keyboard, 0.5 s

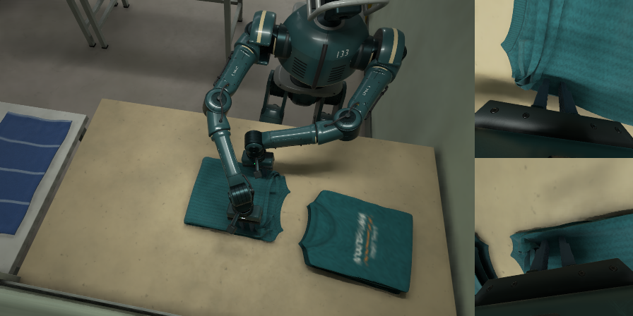R 43 1108 321, 14 97 -20, -96 18 20, 21. L 98 1109 534, 18 98 -9, -96 20 21, 20. Base. Camera 1934, 0 88 48, 100 -1 0

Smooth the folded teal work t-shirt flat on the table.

R> d17 s3 i1 j5 z63 L> d17 f2 s3 i1 j6 z59
